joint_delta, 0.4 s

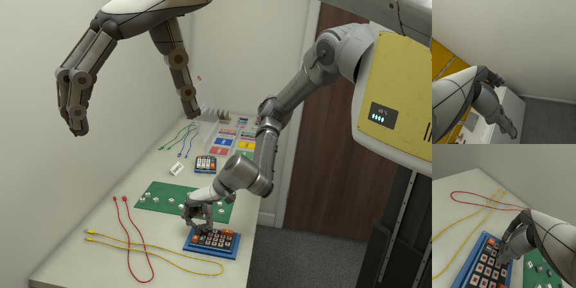R joints -12 50 -43 121 -11 -80 101, 367 -381 50, -2 1 -100, 71 -70 -2, 2, tips 18 38 123, 19 63 124, 7 49 68, -11 47 60. L joints 90 42 -59 106 64 -97 78, 675 36 576, 0 0 -100, -100 0 0, 104, tips 9 10 133, 25 -112 135, 6 -113 135, -11 -113 131. Torso joints 883. Base. Camera 784 388 697, -47 -79 -39, -87 48 7

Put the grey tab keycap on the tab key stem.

R508489496487498504498498t501508497i501494497m500500500r500499500 B500500500
